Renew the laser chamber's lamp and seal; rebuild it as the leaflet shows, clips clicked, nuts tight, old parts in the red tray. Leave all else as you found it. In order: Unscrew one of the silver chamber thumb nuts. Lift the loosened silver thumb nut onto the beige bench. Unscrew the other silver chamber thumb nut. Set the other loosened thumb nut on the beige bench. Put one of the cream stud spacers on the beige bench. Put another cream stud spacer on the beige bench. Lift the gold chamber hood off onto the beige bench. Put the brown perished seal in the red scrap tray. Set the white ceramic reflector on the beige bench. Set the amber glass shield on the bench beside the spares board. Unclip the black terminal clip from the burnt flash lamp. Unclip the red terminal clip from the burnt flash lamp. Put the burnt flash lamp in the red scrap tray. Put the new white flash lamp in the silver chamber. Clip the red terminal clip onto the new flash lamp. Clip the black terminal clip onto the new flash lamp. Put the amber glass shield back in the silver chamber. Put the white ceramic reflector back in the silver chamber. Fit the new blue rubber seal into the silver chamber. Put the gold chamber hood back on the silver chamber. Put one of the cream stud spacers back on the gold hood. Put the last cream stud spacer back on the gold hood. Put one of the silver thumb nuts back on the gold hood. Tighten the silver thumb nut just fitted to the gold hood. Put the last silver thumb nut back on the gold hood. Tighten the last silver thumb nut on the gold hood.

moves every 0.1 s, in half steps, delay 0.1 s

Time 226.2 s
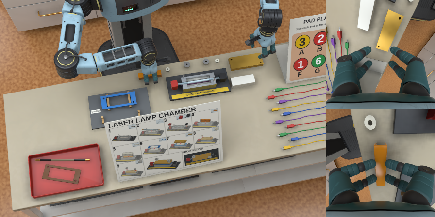C567 R476953481500600500516500401014t519485609i519516609m481516609r481485609e401892463 L589921495500600500452500588039t519528631i519472631m481472631r481528631e585887569

Rt500501498i500498498m500497497r500503497
Rt500503499i500497498m500496498r500504498
Ri500497499m500496499
Ri500496498m500496498r500504498
R498500500t500503499m500495498r500505498
Rt500503498i500495497m500494497r500506497
Rt500504498i500494497
Rt500504497i500493496m500493496r500507496
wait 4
R498492500
R498476500
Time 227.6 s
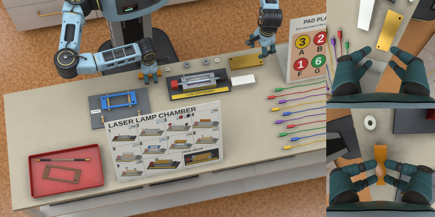C567 R476952481500600500516500401012t519486608i519514608m481514608r481486608e401892463 L589921495500600500452500588039t519528631i519472631m481472631r481528631e585887569

R498448500
R500414502
R512388498
R538384494
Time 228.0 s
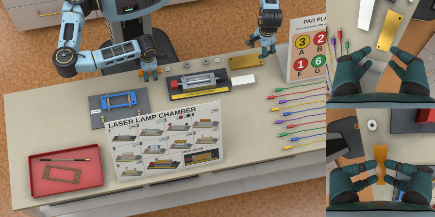C567 R476943481500600500516500401011t519486608i519514608m481514608r481486608e401889464 L589921495500600500452500588039t519528631i519472631m481472631r481528631e585887569

R569398487
R602428480
R625456474
R635478472
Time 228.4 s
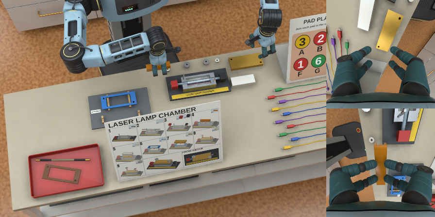C567 R488928478500600501516501401011t519486608i519514608m481514608r481487608e410882464 L589921495500600500452500588039t519528631i519472631m481472631r481528631e585887569

R639486472
R641492471
R635498472
R620516477
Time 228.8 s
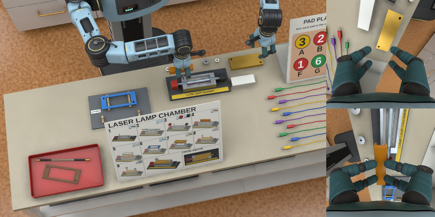C567 R511925473499600502516502401011t519487608i519514608m481514608r481487608e432880470 L589921495500600500452500588039t519528631i519472631m481472631r481528631e585887569

R594536481
R559558488
R527568494
R508560499
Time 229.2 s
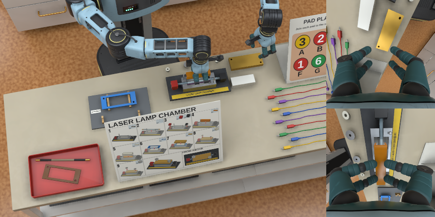C567 R526931471499600501516501401011t519487608i519514608m481514608r481487608e450882480 L589921495500600500452500588039t519528631i519472631m481472631r481528631e585887569

R500544500
R498526500
R498516500
hold
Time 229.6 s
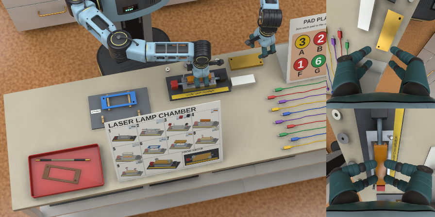C567 R527938470500600500516500401011t519487608i519514608m481514608r481487608e450886479 L589921495500600500452500588039t519528631i519472631m481472631r481528631e585887569

hold
hold
Rm500492495
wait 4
R496498503
R494498503
hold
